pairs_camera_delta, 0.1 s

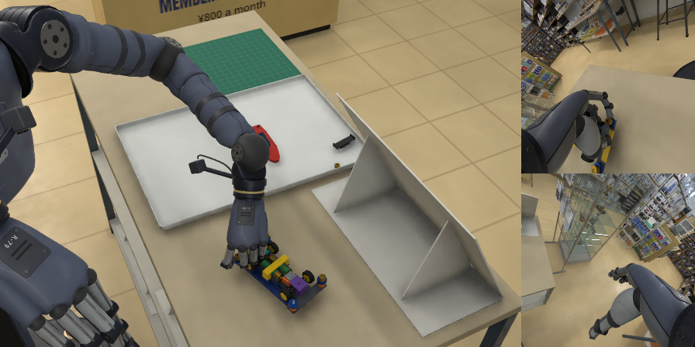R -191 149 623, 0 71 70, 90 30 -30, 96, tips 15 -12 123, 21 106 124, 4 106 125, -13 107 122, -28 104 102. L -42 171 1221, 0 72 70, 8 -70 71, 0, tips 10 -36 107, 27 -57 108, 7 -44 74, -10 -41 66, -22 -40 59. Base. Camera 1010, 0 -71 -70

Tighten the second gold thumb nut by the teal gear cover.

R: position x=+0 y=+0 z=+0 thumb thumb_x=+0 thumb_y=+0 thumb_z=+0 | L: position x=+0 y=+0 z=+0 grip=+3 thumb thumb_x=+0 thumb_y=+3 thumb_z=-1 index index_x=+0 index_y=-4 index_z=+0 middle middle_x=+0 middle_y=+0 middle_z=-1 ring ring_x=+0 ring_y=+0 ring_z=+0 little little_x=+0 little_y=+0 little_z=+0 | base forward=+0 left=+0 turn_left=+0.0
